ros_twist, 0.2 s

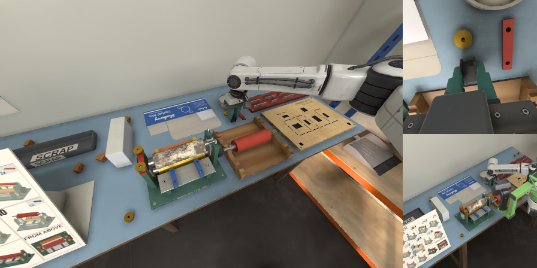R 888 -182 35, 0 0 -100, -4 -100 0, 24. Base. Head -25 50. Camera 512 162 478, 58 -27 -76, -43 -91 0

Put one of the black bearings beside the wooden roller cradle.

twist: {linear: {x: 0.000, y: -0.004, z: -0.031}, angular: {x: 0.00, y: 0.01, z: -0.01}}
gripper: {position: 0.039}
cmd_vel: {linear: {x: 0.000, y: 0.000}, angular: {z: 0.00}}
head: {pan: 0.00, tilt: 0.00}
